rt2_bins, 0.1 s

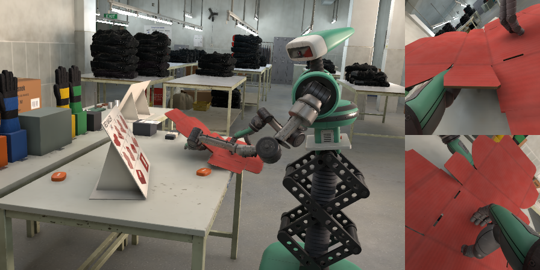R 380 16 803, 1 1 -100, 100 3 1, 57, tips 15 9 124, 21 81 125, 4 81 126, -12 85 122, -28 87 109. L 569 128 763, 8 -26 -96, -28 92 -27, 28, tips 55 -104 75, 27 -141 101, 4 -154 102, -17 -142 101, -39 -120 88. Base. Camera 72 1936 1305, 25 -95 -21, -96 -26 5

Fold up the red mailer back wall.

0 128 128 128 128 128 128 88 128 128 128 128 128 128 128 128 128 128 128 128 128 128 128 128 128 128 128 128 128 180 128 128 128 128 128 128 128 128 128 128 128 128 128 128 128 128 128 128
